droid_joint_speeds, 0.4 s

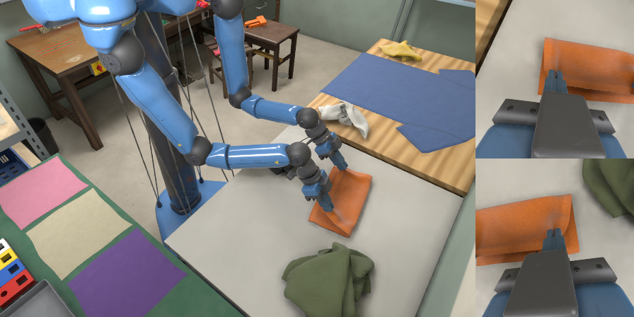R joints -26 21 83 -10 -71 18, 635 13 201, 55 8 -83, 14 -99 0, 4. L joints -4 1 105 -8 -62 11, 596 205 203, 70 7 -71, 10 -100 0, 3. Torso joints 660. Base. Camera 780 -615 1047, -44 53 -72, 79 61 -3

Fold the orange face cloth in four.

[-0.01, -0.06, 0.03, -0.01, -0.03, 0.04, 1.00, -0.06, -0.09, 0.01, -0.08, 0.06, 0.12, 0.98, 0.000, 0.000, 0.000, 0.000]
